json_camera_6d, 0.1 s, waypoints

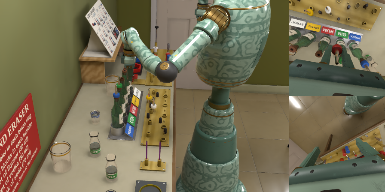R 368 -450 2237, 0 87 49, -41 45 -80, 110. L -68 -95 1711, 0 87 49, -8 49 -87, 29. Base. Camera 1011, 1 -87 -50
{"right": {"position": [0.368, -0.450, 2.237], "rotation": [0.913, 0.201, -0.356, -0.409, 0.448, -0.795], "gripper": 0.110}, "left": {"position": [-0.068, -0.095, 1.711], "rotation": [0.997, 0.041, -0.064, -0.076, 0.489, -0.869], "gripper": 0.029}, "base": [0.000, 0.000, 0.000]}

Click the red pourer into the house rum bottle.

{"right": {"position": [0.368, -0.451, 2.237], "rotation": [0.910, 0.211, -0.356, -0.414, 0.450, -0.791], "gripper": 0.110}, "left": {"position": [-0.104, -0.139, 1.741], "rotation": [0.997, 0.041, -0.067, -0.078, 0.496, -0.865], "gripper": 0.000}, "base": [0.000, -0.001, 0.000]}
